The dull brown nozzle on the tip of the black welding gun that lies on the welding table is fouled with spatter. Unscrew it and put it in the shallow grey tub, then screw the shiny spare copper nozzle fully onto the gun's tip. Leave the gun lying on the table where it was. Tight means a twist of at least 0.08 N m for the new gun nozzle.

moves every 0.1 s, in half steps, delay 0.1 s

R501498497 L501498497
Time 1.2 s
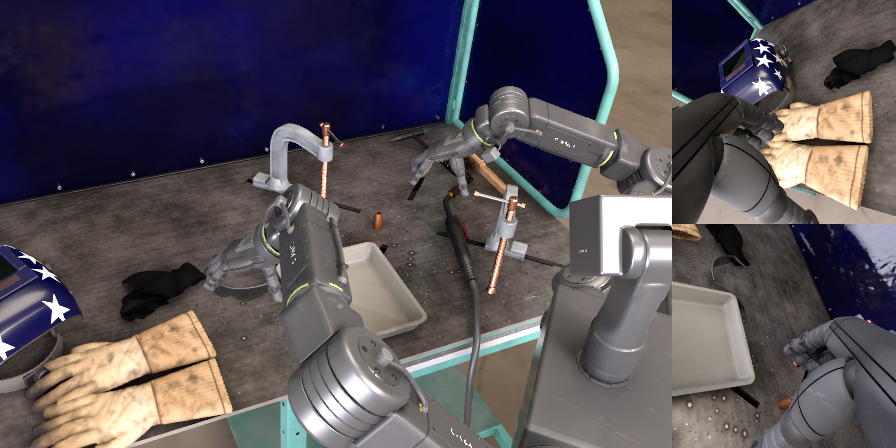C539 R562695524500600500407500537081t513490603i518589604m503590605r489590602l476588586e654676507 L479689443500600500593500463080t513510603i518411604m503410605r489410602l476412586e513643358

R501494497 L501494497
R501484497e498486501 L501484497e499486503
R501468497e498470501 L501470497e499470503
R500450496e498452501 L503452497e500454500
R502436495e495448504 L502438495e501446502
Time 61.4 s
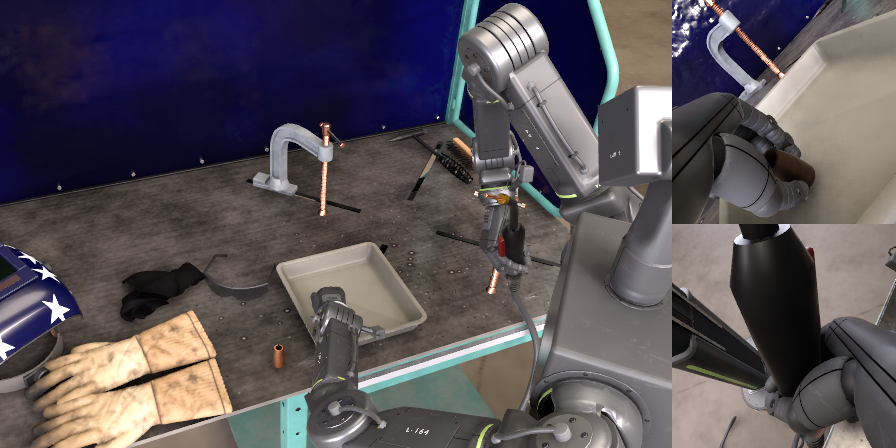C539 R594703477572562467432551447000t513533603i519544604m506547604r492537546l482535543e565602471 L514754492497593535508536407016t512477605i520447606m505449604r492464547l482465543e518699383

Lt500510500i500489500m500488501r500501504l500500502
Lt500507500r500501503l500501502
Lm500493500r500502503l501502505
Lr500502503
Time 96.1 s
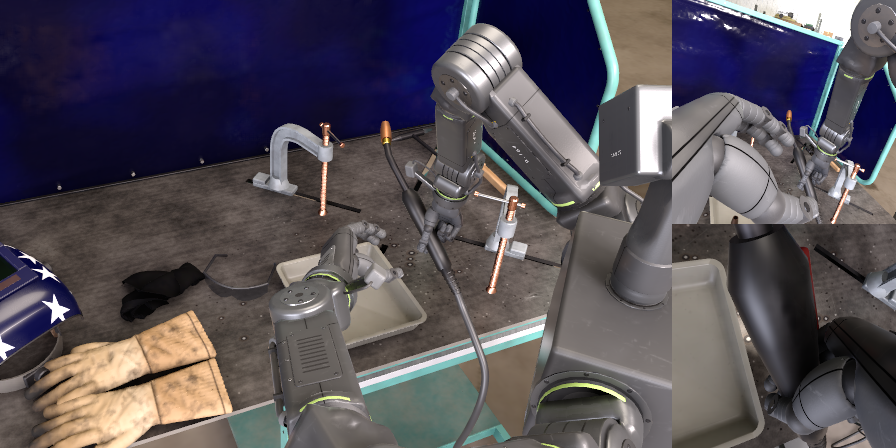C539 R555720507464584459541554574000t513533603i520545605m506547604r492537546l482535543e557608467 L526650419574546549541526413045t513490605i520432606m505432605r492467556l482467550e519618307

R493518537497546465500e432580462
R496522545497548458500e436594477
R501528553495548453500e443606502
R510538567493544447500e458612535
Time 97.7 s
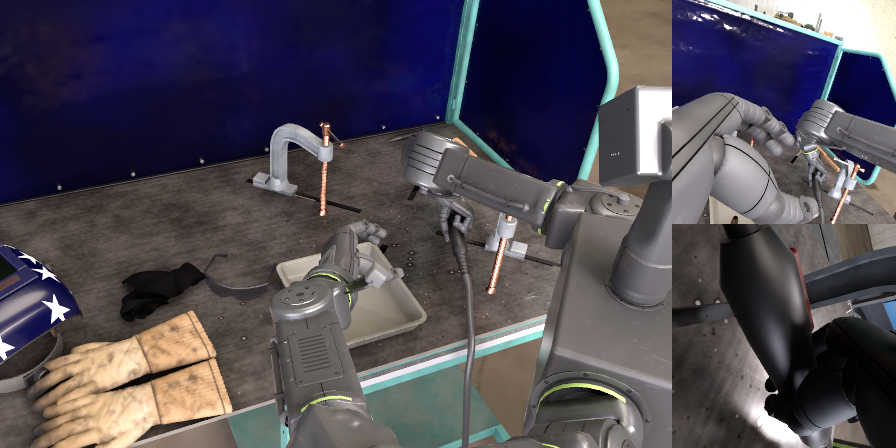C539 R579747548491593465599512506000t513532603i519545604m505545604r492537546l482535543e553664495 L526650419574546549541526413045t513490605i520432606m505432605r492467556l482467550e519618307

R508500503
Ri498494498m500485489
hold
hold
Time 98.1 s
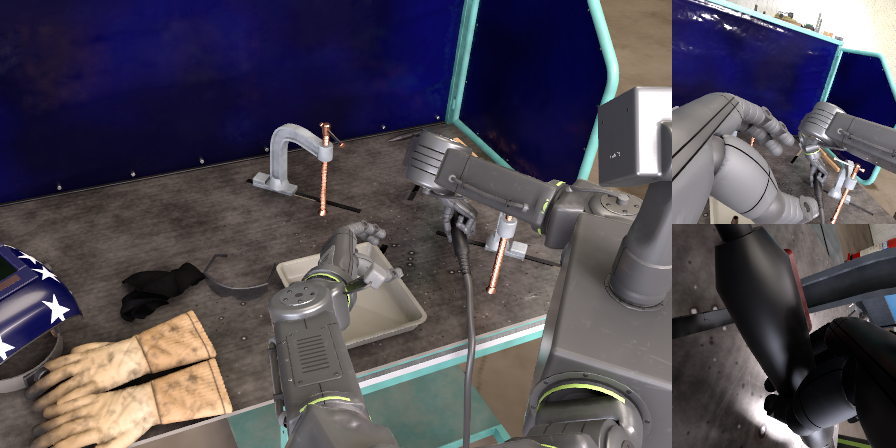C539 R581748549489593466599513504000t513532603i520545604m504545604r492537546l482535543e555665496 L526650419574546549541526413045t513490605i520432606m505432605r492467556l482467550e519618307

hold
R503498501i499492497m500486490
R505504502500498500500e508502510
R510514505496494500500
R513524506491492499500i498494498m499485489
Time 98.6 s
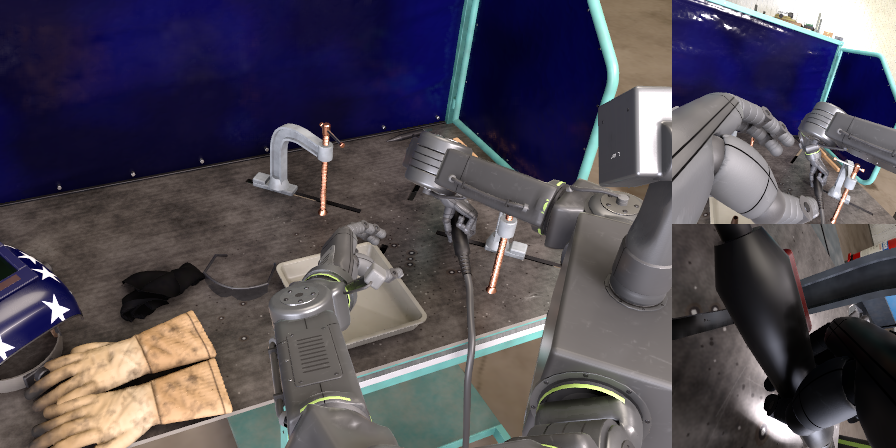C539 R581748549490593466599513504000t513532603i520545604m505545604r492537546l482535543e555666497 L526650419574546549541526413045t513490605i520432606m505432605r492467556l482467550e519618307

R514530508489490500500
R515530507489490500500
R513526506i498492497
R510520505496494501500
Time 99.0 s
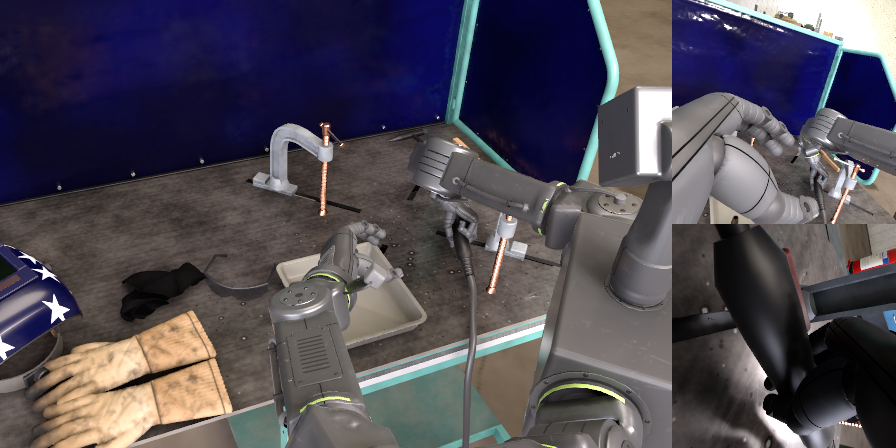C539 R583753550492591459599512508001t514532603i520546604m505544604r492537546l482535543e559670500 L526650419574546549541526413045t513490605i520432606m505432605r492467556l482467550e519618307

R505512502
R504506500501496502500
hold
hold
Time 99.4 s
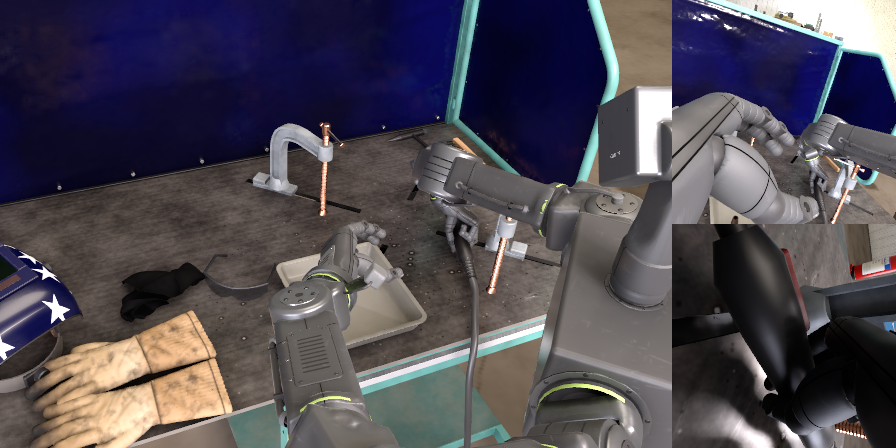C539 R584756550493590456599513510000t514532603i520546604m505544603r492536546l482535543e562674501 L526650419574546549541526413045t513490605i520432606m505432605r492467556l482467550e519618307

Rt498520491m499487490
R500496500
hold
hold
R502498499t497514495i499495499m499490493
